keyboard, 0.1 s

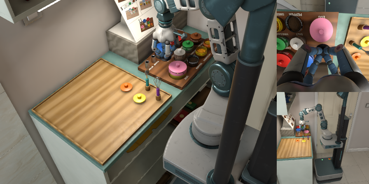R 60 899 1115, -1 100 0, -99 -1 -13, 12, tips 0 -15 156, 15 0 156, 0 15 156, -15 0 156. Base. Camera 1838, -5 72 70, 100 7 0

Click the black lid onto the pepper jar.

> d22 f3 w5 x12 thumb 0 1 -1 index -1 0 -1 middle 0 -2 -1 ring 1 0 -2
